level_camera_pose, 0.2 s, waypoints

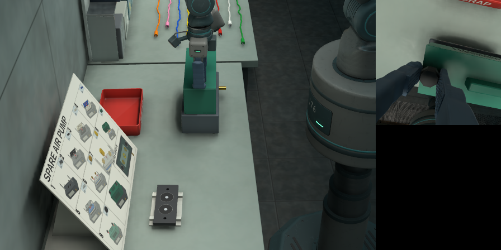R 12 968 1500, 0 100 0, 10 0 99, 29. Camera 1146, -1 60 80, 100 2 0
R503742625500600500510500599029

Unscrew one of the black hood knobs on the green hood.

R503742625500600500511500599041
